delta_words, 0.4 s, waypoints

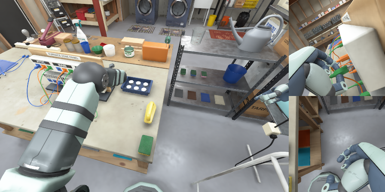R 397 331 272, -81 58 -6, 47 72 51, 20, tips 14 17 90, 14 62 91, 5 37 63, -8 34 55. L -323 480 555, -36 82 44, 91 40 -2, 2, tips 13 -27 90, 15 -47 92, 6 -37 52, -9 -36 47. Base. Head 10 49. Camera 678, 0 75 66, 100 0 0

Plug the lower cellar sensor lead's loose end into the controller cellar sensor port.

R right 0 open 1t500500500i500500500m500500500r500500500 L near 1 tipnear 1 close 2t503490496i502510494m500500500r500500500 B500500500
